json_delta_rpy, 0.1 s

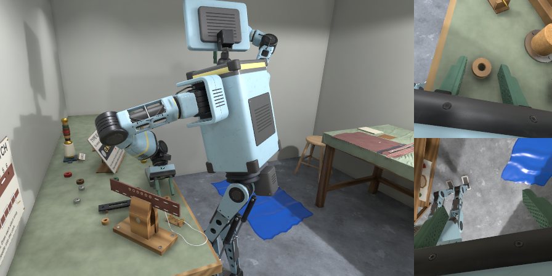R 326 -426 543, 0 0 -100, 0 -100 0, 110. L 127 347 31, -57 42 -70, 59 81 0, 47. Base. Camera -532 1085 625, 50 -80 -33, -84 -54 2

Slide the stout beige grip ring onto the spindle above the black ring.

{"left": {"position": {"x": -1.8, "y": 1.5, "z": -2.9}}}
